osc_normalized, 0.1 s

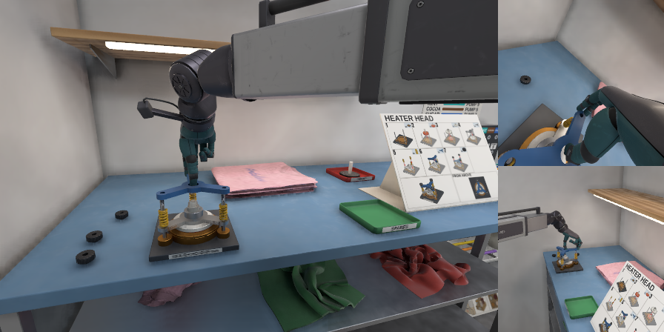R 592 455 127, -1 -1 -100, 100 8 -1, 60, tips 14 8 123, 25 83 123, 6 83 123, -8 29 64, -17 31 56. Base. Camera 72 425 291, 95 -18 -26, -18 -98 2

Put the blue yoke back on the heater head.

[-0.003, -0.001, -0.008, 0.000, 0.000, 0.000, 0.03, 0.000, 0.000, 0.000, 0.000, 0.000, 0.000, 0.000, 0.000, 0.000, 0.000, 0.000, 0.000, 0.000, 0.000, 0.000, 0.000, 0.000, 0.000]
